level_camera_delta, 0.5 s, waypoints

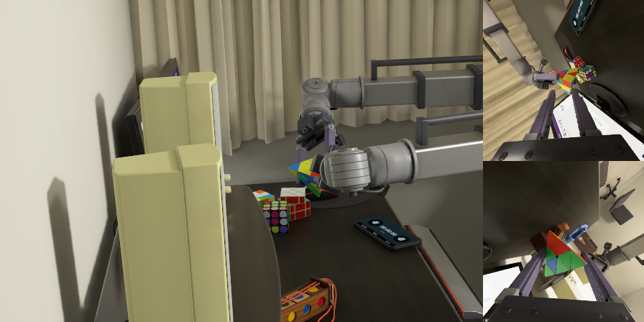R 121 552 1565, -10 47 -88, 69 -60 -40, 69. L 130 515 1475, -10 31 94, -36 87 -33, 32. Camera 726, -2 32 95, 100 5 0

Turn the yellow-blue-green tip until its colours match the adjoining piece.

R501551499556468589494 L498536507485487464500
